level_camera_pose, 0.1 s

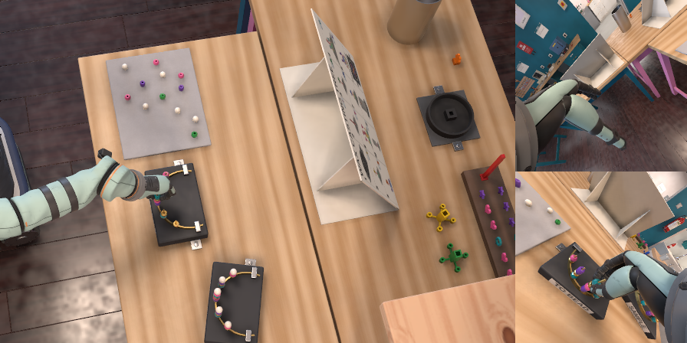R -55 1786 666, 0 100 0, 98 0 22, 7, tips 12 30 104, 20 50 105, 5 50 105. L -310 1559 1345, 0 100 0, -94 0 -34, 81, tips 13 10 103, 18 -89 104, 3 -90 105. Base. Camera 1874, 9 92 38, 100 -9 0
R486947416500600500598500522007t500500500i500500500m500500500 L423890586500600500406500466081t500500500i500500500m500500500 B500500500

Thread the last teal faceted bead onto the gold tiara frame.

R486947417500600500598500522006t500499500i500501500m500501500
